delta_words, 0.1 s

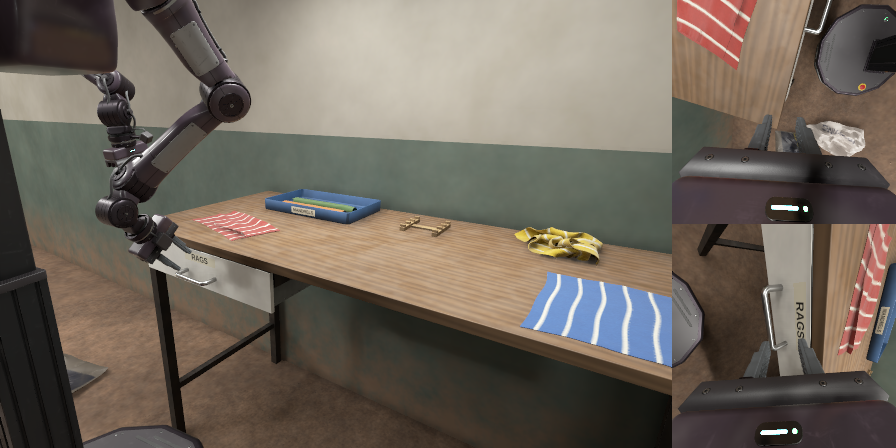R -401 375 955, 38 74 55, 41 -67 62, 40. L -577 221 1129, 7 99 15, -42 17 -89, 34. Base. Camera 1202, 0 28 96, 100 0 0

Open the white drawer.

R left 13 down 23 away 3 tipaway 4 tipright 2 L right 0 B500500500
